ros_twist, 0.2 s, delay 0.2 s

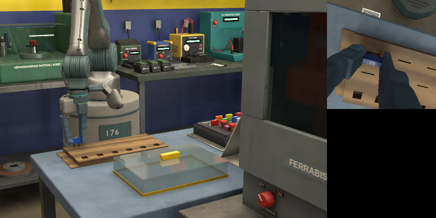R 409 -237 40, 0 0 -100, 1 100 0, 28. Base. Camera 1811 -702 499, -85 48 -24, 49 87 0

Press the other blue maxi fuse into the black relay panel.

twist: {linear: {x: 0.023, y: 0.164, z: 0.146}, angular: {x: 0.00, y: 0.00, z: 0.00}}
gripper: {position: 0.000}
cmd_vel: {linear: {x: 0.000, y: 0.000}, angular: {z: 0.00}}
